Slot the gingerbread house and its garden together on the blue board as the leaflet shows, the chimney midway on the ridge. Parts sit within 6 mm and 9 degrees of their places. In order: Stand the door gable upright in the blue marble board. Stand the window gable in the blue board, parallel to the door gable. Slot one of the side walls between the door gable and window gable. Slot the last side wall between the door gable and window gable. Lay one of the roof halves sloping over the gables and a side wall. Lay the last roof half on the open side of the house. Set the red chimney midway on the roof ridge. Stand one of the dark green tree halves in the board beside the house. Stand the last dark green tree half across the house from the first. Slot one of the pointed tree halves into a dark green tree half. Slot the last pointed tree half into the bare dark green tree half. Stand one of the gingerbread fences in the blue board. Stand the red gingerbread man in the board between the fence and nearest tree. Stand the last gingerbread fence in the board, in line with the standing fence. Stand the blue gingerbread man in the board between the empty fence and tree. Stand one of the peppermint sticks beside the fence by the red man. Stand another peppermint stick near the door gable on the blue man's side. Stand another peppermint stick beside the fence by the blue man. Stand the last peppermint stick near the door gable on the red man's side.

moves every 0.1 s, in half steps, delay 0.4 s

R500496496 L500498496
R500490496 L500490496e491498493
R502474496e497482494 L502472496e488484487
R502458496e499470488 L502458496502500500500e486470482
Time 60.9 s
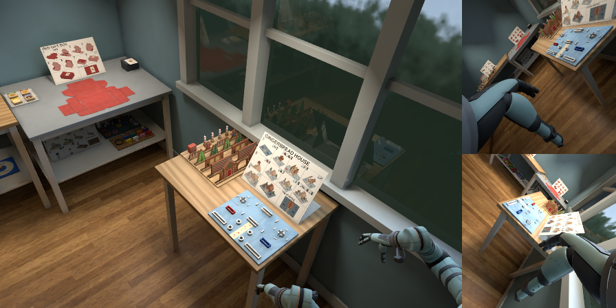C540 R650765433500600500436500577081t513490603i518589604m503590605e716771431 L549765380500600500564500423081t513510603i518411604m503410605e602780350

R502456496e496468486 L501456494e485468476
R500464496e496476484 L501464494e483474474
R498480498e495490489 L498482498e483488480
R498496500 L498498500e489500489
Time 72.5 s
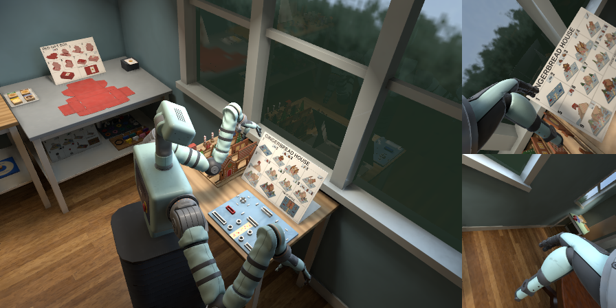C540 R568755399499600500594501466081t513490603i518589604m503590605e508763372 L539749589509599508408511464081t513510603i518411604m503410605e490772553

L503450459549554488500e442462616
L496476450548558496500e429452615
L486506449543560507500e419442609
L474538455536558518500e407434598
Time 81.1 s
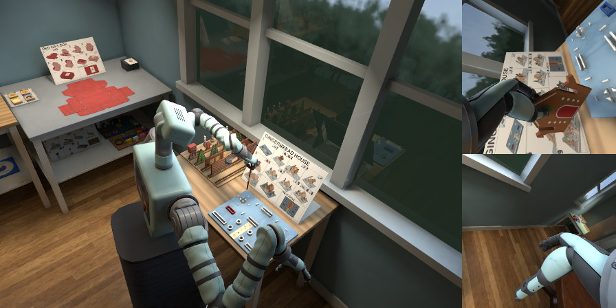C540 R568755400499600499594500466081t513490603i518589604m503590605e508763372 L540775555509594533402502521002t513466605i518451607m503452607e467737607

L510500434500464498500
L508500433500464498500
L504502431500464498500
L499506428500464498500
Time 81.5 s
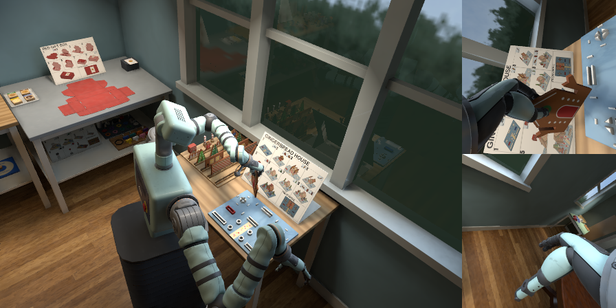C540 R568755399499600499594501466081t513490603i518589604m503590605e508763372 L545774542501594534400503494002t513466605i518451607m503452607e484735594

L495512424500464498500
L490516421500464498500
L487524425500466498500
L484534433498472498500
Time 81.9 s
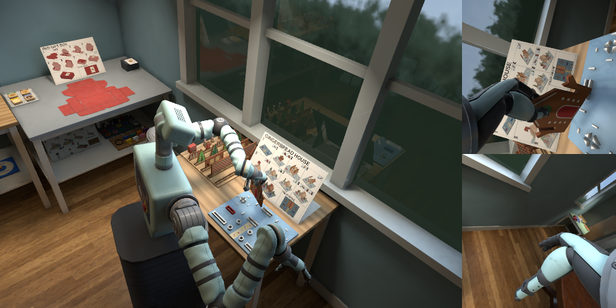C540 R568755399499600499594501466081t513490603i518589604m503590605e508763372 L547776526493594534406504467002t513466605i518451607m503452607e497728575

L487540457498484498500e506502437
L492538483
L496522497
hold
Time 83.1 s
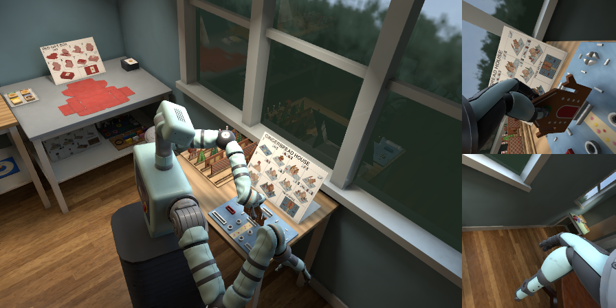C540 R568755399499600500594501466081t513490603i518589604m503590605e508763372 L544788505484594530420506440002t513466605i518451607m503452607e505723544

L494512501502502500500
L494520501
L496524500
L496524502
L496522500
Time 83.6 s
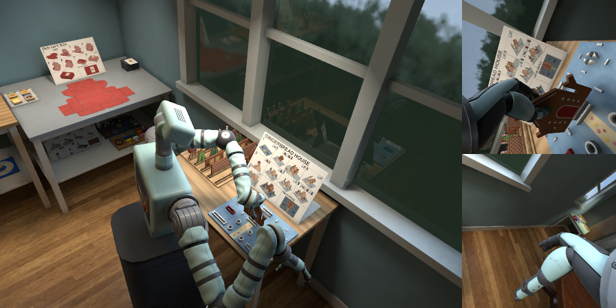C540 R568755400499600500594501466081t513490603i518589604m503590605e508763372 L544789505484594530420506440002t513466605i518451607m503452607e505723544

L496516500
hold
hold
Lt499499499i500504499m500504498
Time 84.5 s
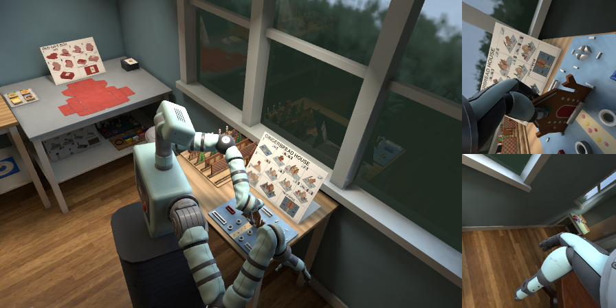C540 R568755399499600500594501466081t513490603i518589604m503590605e508763372 L543796505484594531420506440003t513467605i518451607m503452607e505729543

L507428493t500505500i500495500m500495500e500460496
L505414505500502500500t500508500i500493499m500493499e497454512
L493422539500512500500i499496499m500495499
L481434575500522500500m500498499
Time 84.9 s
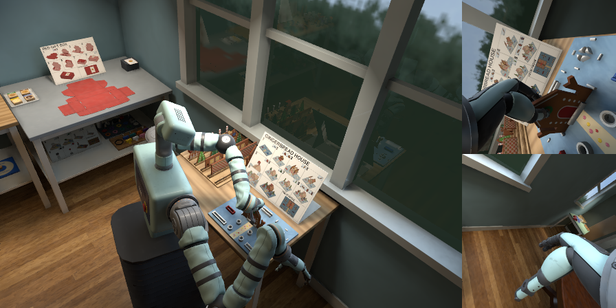C540 R568755400499600500594501466081t513490603i518589604m503590605e508763372 L544794505484594531420506440006t513469605i518449607m503450607e505727542

R497496504500500498500 L473446594500528500500
L472454600500532502500e463500629
L472458602500536502500e451520631
L474462602500536502500e439532626
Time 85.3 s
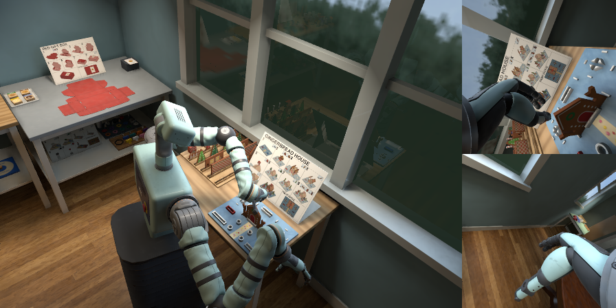C540 R568755399499600500594501466081t513490603i518589604m503590605e508763372 L546780505485594531419506442017t513474605i518444606m503445606e504717547

L476466600500536504500e428542618
L476468600500538504500
L476470598500538502500i500501500
L478474597502538502500
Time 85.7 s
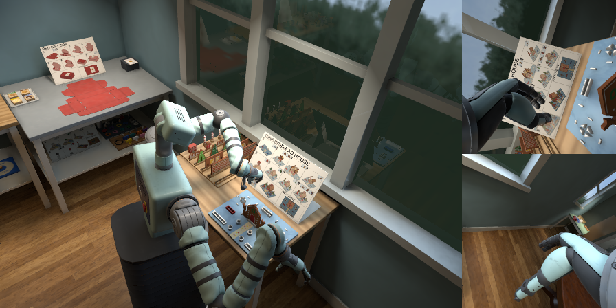C540 R568755400500600500594500466081t513490603i518589604m503590605e508764372 L540768528493594533406506465021t513477605i517443606m503444605e496715575

L480478597502538502500
L482480597502538502500
L482482599502538502500
L484484599502538502500
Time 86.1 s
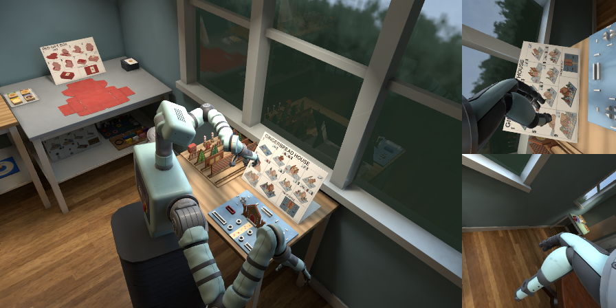C540 R568755400500600500594500466081t513490603i518589604m503590605e508764372 L536761549501594533400504493021t513477605i517443606m503444605e478724600

L486488600500538502500e412514523
L488494604500538502500
L493502608502538500500
L497510607502538500500
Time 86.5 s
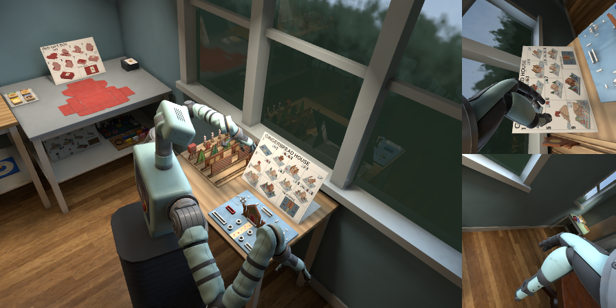C540 R568755400500600500594500466081t513490603i518589604m503590605e508764372 L533757571510594532402503522021t513477605i517444606m503444605e454730613

R498496500 L504522602504536502500
L514536597504534502500
L528558577502532500500
L537572556502528500500
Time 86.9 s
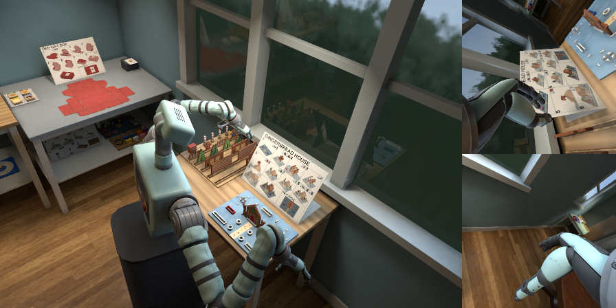C540 R567755400500600500594500466081t513490603i518589604m503590605e508764372 L531755590517594529411502546021t513477605i517444606m503444605e437732617

L542578529504516502500
L543576507504506502500
L536564496504502500500
L525548493
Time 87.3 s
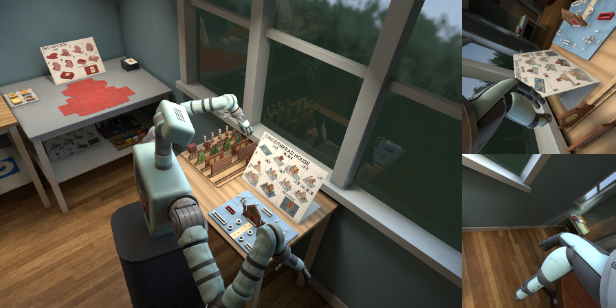C540 R567755400500600500594500466081t513490603i518589604m503590605e508764372 L535764614524594523428502569021t513477605i517444606m503444605e439739616

L511526495
L502506496
hold
hold
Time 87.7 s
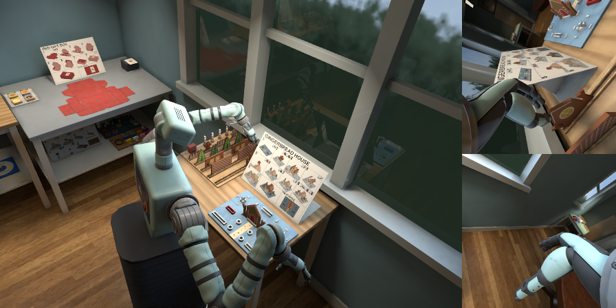C540 R568755400500600500594500466081t513490603i518589604m503590605e508764372 L544781618525594522433501575021t513477605i517444606m503444605e449748612

hold
L506506497
L514518496
L514532502
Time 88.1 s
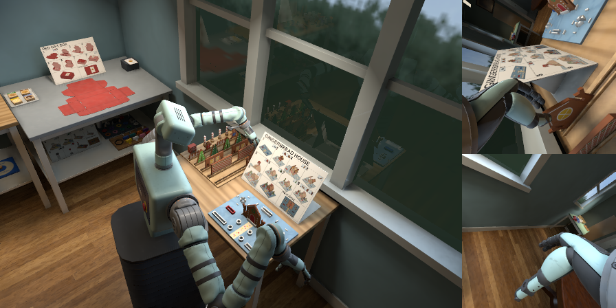C540 R567755400500600500594500466081t513490603i518589604m503590605e508764372 L546784617526594523434500575021t513477605i517444606m503444605e450750611

L513544506
L509546511
L507540511
L503522506
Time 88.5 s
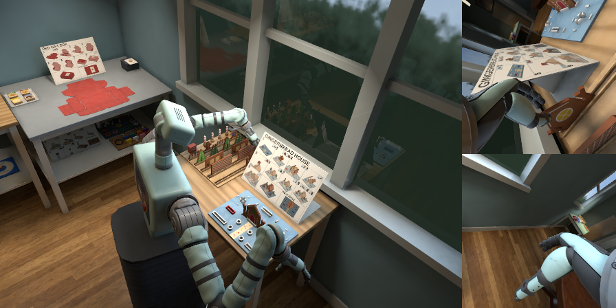C540 R567755400500600500594500466081t513490603i518589604m503590605e508764372 L547787617525594523433500575021t513477605i517444606m503444605e452751610

hold
hold
hold
Lt501493500i501504500m500504500
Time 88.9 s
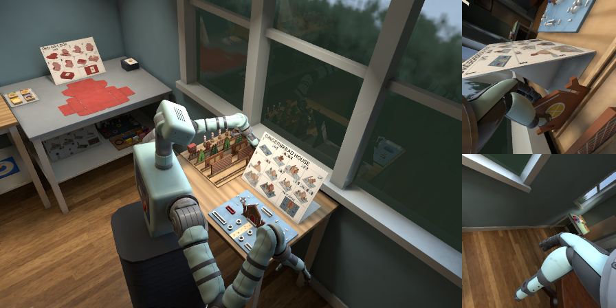C540 R568755400500600500594500466081t513490603i518589604m503590605e508764372 L550797619525594522434500575021t513477605i517444606m503444605e456756607

Lt500493500m500504501
Lt500493500
Lt501492499i500503500m500504500
Lt501494499i500503500m500504500
Li500503500m500505499
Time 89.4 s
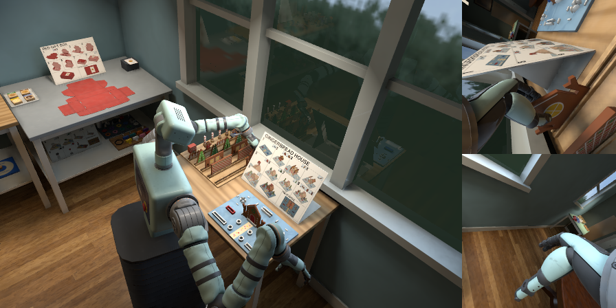C540 R568755400500600500594500466081t513490603i518589604m503590605e508764372 L550798619526594523434500575019t513476605i518445606m503444605e456756607

Lt500497499i500503500m500505499
Lt500496499i500503500m501505499
Lt500494498i499503500m501505499
Lt500493498i499504500
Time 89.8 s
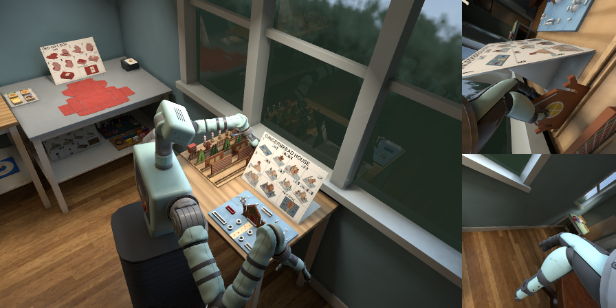C540 R568755400500600500594500466081t513490603i518589604m503590605e508764372 L550798619526594523434500575006t513467605i518449606m503449606e456756607

Lt499492498i499505499
Lt499491497
L498496500
L500484500
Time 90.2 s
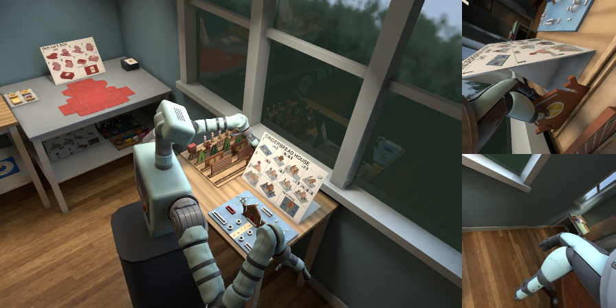C540 R568755400500600500594500466081t513490603i518589604m503590605e508764372 L550797619526594523434500575004t513468605i518451606m504452606e456756607

L500470500
L498462500
L496462498
L496476500
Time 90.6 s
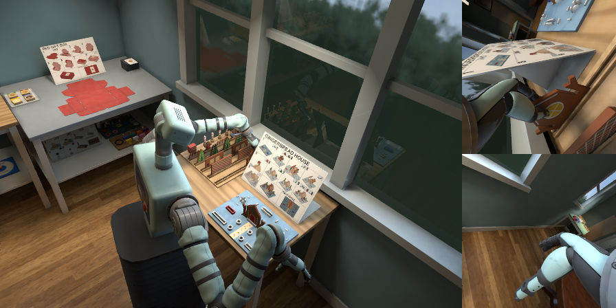C540 R568755400500600500594500466081t513490603i518589604m503590605e508764372 L550797619526594523434500575003t513467605i517452607m504452607e456756607

L498490500
hold
hold
L479482494
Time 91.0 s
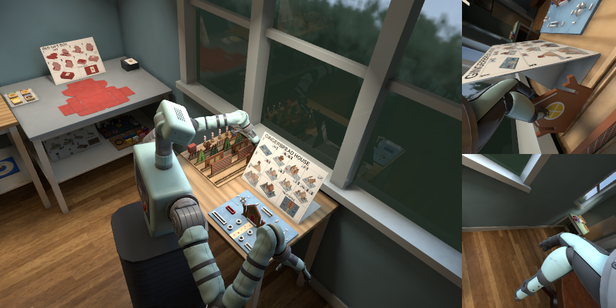C540 R568755400500600500594500466081t513490603i518589604m503590605e508764372 L550791619526594523434500575003t513467605i517451607m504452607e456753608

L460468489
L443458477500496500500
L431452464500492500500
L429450450498482498500
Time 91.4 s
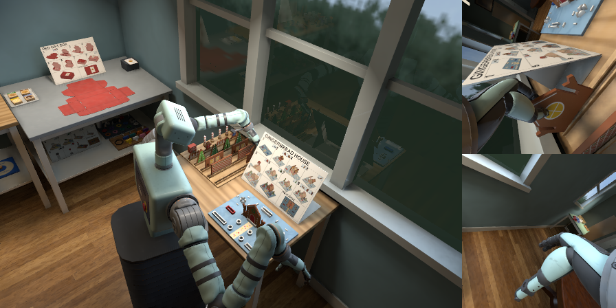C540 R568755400500600500594500466081t513490603i518589604m503590605e508764372 L551790619525594523434500575003t513467605i517451607m504452607e456753608

L438452435498470498500
L452458421498466500500
L469464413498464498500
L487472411498464498500
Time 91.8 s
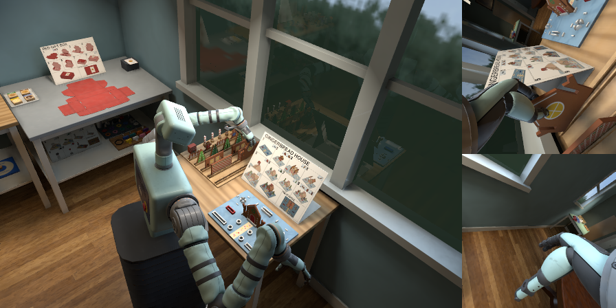C540 R567755400500600500594500466081t513490603i518589604m503590605e508764372 L540782615525594524431500573003t513467605i517451607m504452607e443749614

L500480413498464498500
L508486416498464498500
L514490418496464498500
L520494419496464498500
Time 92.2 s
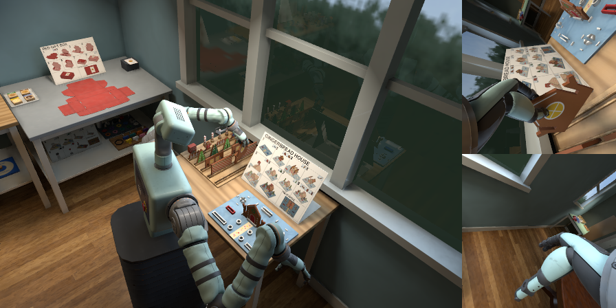C540 R567755400500600500594500466081t513490603i518589604m503590605e508764372 L529773599520593530415501553003t513467605i517451607m504452607e432741617

L525496422498464498500
L527498424500464498500e602512459
L529500426500464498500
L532504428500464498500
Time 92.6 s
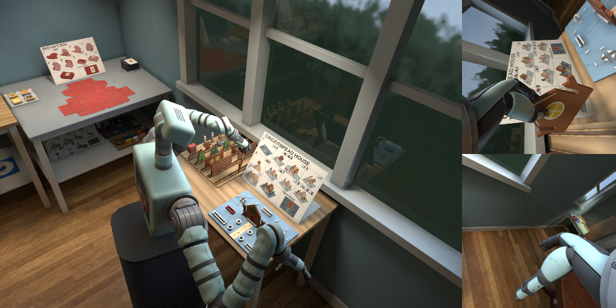C540 R568755400500600500594500466081t513490603i518589604m503590605e508764372 L531771580512594533404503529003t513467605i517451607m504452607e444741615

L534506429500462498500
L536508429502462496500
L539508427502464496500
L541512426500464496500
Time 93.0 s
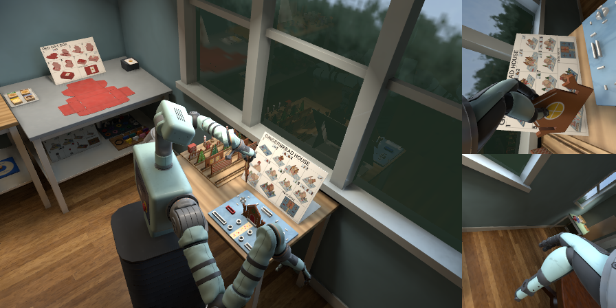C540 R568755400500600500594500466081t513490603i518589604m503590605e508764372 L537771564504594535400504502003t513467605i517451607m504452607e466743607

L544516428500464496500
L547520426500464498500
L549524424500466498500
L546530430500470496500e541490390
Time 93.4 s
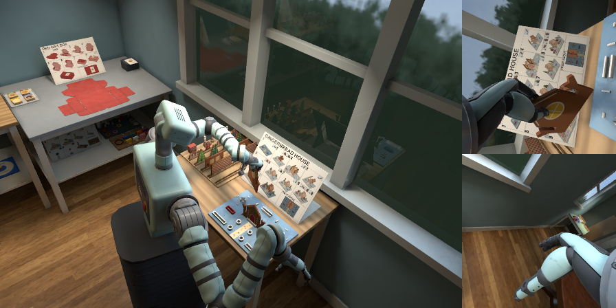C540 R568755400500600500594500466081t513490603i518589604m503590605e508764372 L544773550497593536403505477003t513467605i517451607m504452607e486739590

L541534441500474496500
L528536462
L512536482498496498500
L502524496
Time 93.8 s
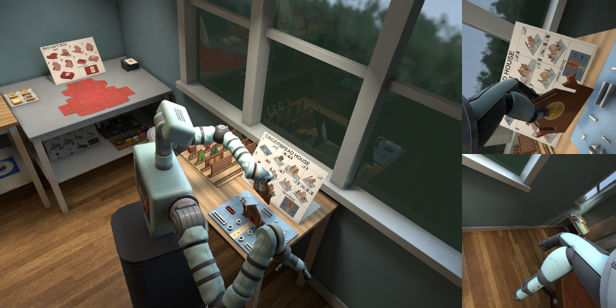C540 R568755400500600500594500466081t513490603i518589604m503590605e508763372 L556779531487593534414507449003t513467605i517451607m504452607e500736567

hold
hold
hold
L496506500500502498500
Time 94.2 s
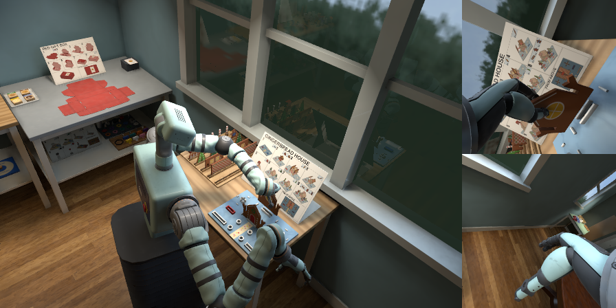C540 R568755399500600500594500466081t513490603i518589604m503590605e508763372 L563787521484593533421508439003t513467605i517451607m504452607e504738551

L494518501500502496500
L494522503
L496522502
L498522502
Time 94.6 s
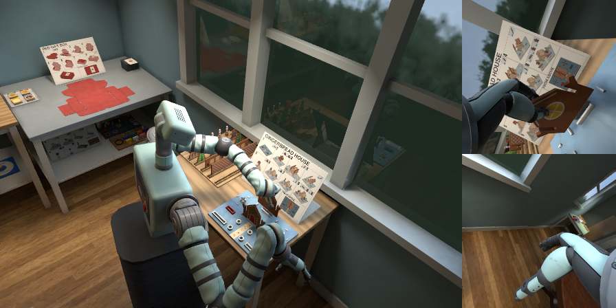C540 R568755400500600500594500466081t513490603i518589604m503590605e508763372 L563788521484593533421508439003t513467605i517451607m504452607e504739551

L498520500
L496510500
hold
hold
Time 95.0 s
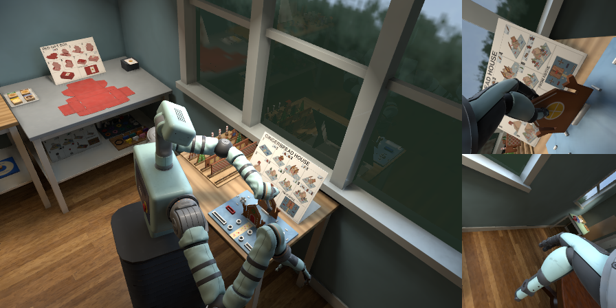C540 R568755400500600500594500466081t513490603i518589604m503590605e508763372 L562793521486594532421509439003t513467605i517451607m504452607e503742551

hold
hold
L496498502
hold
L496496502
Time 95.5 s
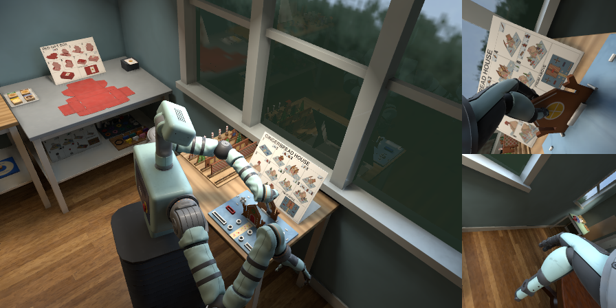C540 R568755400500600500594500466081t513490603i518589604m503590605e508763372 L562796522486593532421509440003t513467605i517451607m504452607e503744551

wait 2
Lt499499500i500504499m500503499
Li500501500m500501500
Lt500501500i500499500m500499500
L498494500i500498500m500498500
L503474494t500501500i500498500m500498500
L509448489t500502500i500497500m500497500
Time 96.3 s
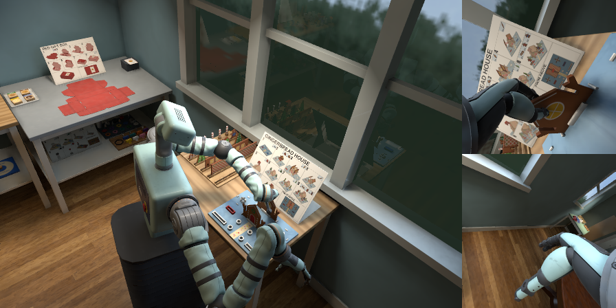C540 R568755400500600500594500466081t513490603i518589604m503590605e508763372 L562796522486594532421509439003t513467605i518451607m504452607e503744551

L510426487t500505499i500494499m500495499
L507410491t500508500i500493499m500493499
L496408521t500507500i500495499m500495499
L484416552500498500500t500505500i500498499m500498499e496436553
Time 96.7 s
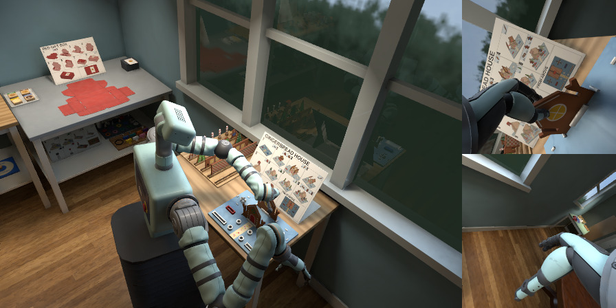C540 R568755400500600500594500466081t513490603i518589604m503590605e508763372 L563793521486594532421509440007t513469605i518449607m504450607e503743550

L475430578498486498500e490426564
L471448592496472497500
L468462599494466497500e477442563
L468472599494464497500e473446560
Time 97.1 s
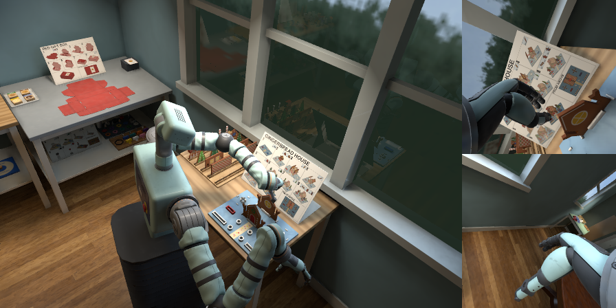C540 R568755399500600500594500466081t513490603i518589604m503590605e508763372 L564775523486594532421509440020t513476605i518443606m504443606e504733551

L469480596494462497500e470456554
L471486594494462497500
L471490590495462495500e471468542
L470494588495462493500e472472538
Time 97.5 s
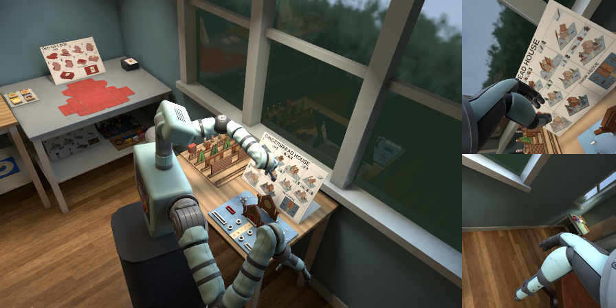C540 R568755400500600500594500466081t513490603i518589604m503590605e508763372 L559765542483595526434509425021t513477604i518443605m504444605e500718566

L472496586495462493500
L474498584495464495500
L474502582497464494500
L474502582497462492500
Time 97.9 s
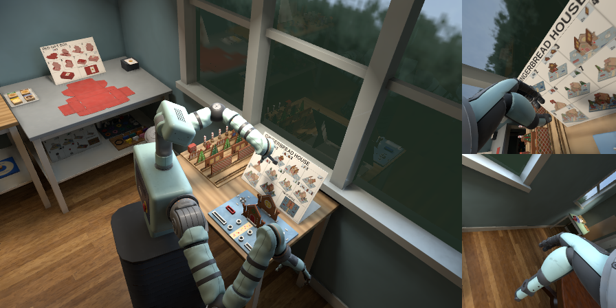C540 R568755400500600500594500466081t513490603i518589604m503590605e508764372 L553763562481597516459507409021t513478604i518443605m504444605e494709578

L474504582497464492500
L471508580499464492500
L472510582499464492500e477512529
L472512582499464492500e479518529
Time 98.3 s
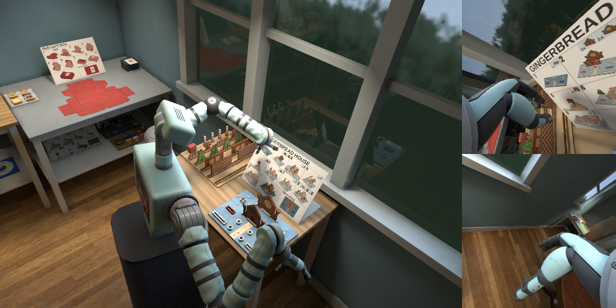C540 R568755400500600500594500466081t513490603i518589604m503590605e508764372 L548763580483598508486505401021t513478604i518443605m504444605e487706586

L472514582501464492500e481518524
L472516582501464492500
L472522582501464492500
L470526586501464492500
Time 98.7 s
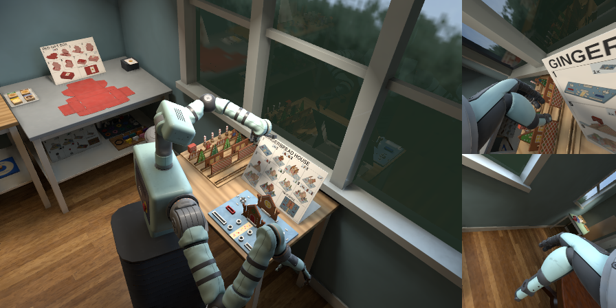C540 R568755400500600500594500466081t513490603i518589604m503590605e508764372 L543766597487599501514503401021t513478604i518443605m504444605e481707593

L470532588503464492500
L468540588503464492500
L470548586503468494500
L472556582503474494500
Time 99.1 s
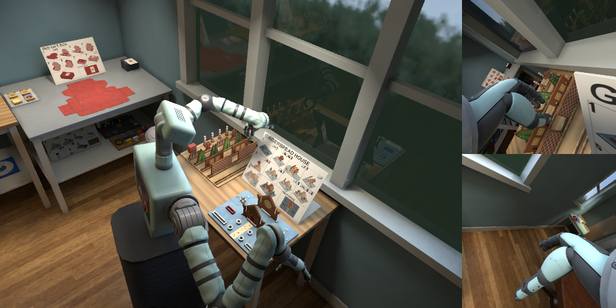C540 R568755400500600500594500466081t513490603i518589604m503590605e508764372 L537770615493600499541502409021t513478604i518443605m504444605e477710598

L478566565503484496500
L484570548
L489562527
L495550509
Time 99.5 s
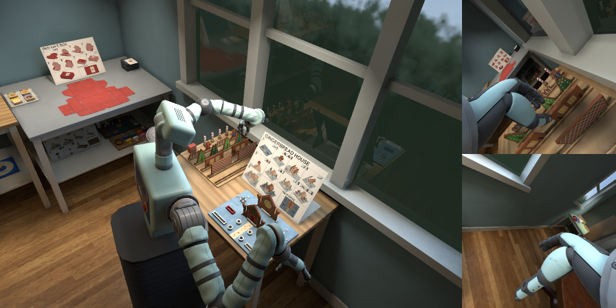C540 R568755400500600500594500466081t513490603i518589604m503590605e508764372 L531780635499600499563500422021t513478604i518443605m504444605e475718601

L498528500
hold
hold
hold
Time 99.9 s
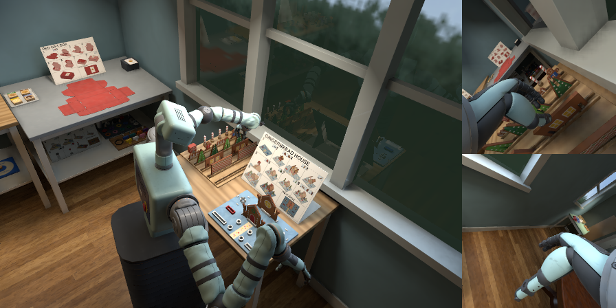C540 R568755400500600500594500466081t513490603i518589604m503590605e508764372 L529795644500600500567500426021t513478604i518443605m504444605e477729601

hold
hold
hold
L498498498
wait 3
L498518498
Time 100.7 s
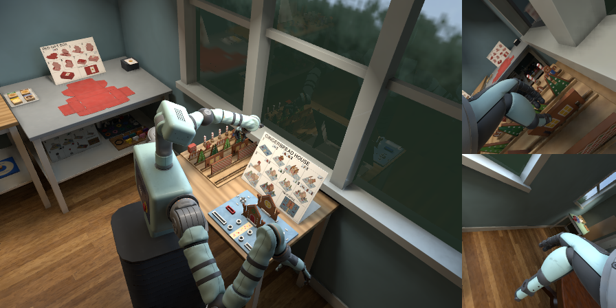C540 R568755400500600500594500466081t513490603i518589604m503590605e508764372 L529797644500600500566500425021t513478604i518443605m504444605e477732600

L498538498
L498542500
L498536500
L496522500
hold
